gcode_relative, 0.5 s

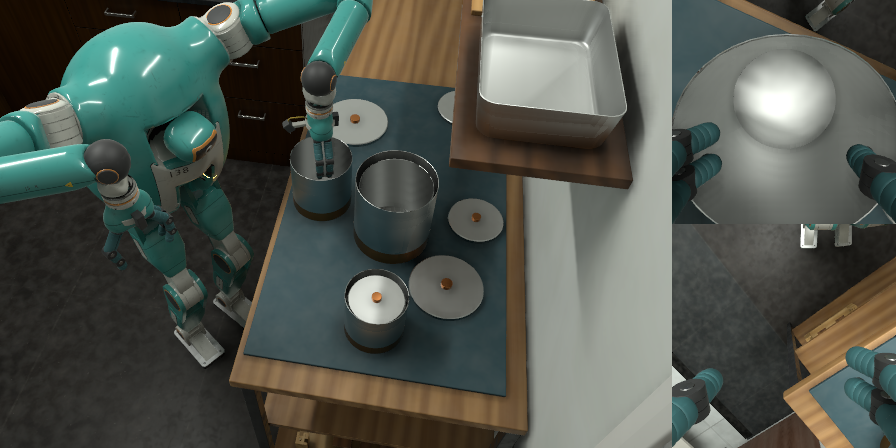R 353 -258 1112, 0 0 -100, 0 100 0, 82, tips 0 -50 146, 12 49 147, -12 49 147. L 360 215 1007, 0 1 -100, -80 60 1, 85, tips 0 51 146, 12 -51 147, -12 -50 147. Base. Camera 1077 -494 2051, -42 45 -79, 73 69 0

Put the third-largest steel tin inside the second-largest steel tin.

T1 G91 G1 X0.0 Y0.0 Z0.0 A0.0 B0.0 C0.0 S82.8
T2 G91 G1 X-0.1 Y0.0 Z-21.9 A0.0 B0.0 C0.0 S88.5
T2 M100 (thumb) 0.0 2.7 0.0
T2 M100 (index) 0.0 -3.2 0.1
T2 M100 (middle) 0.0 -2.6 0.0
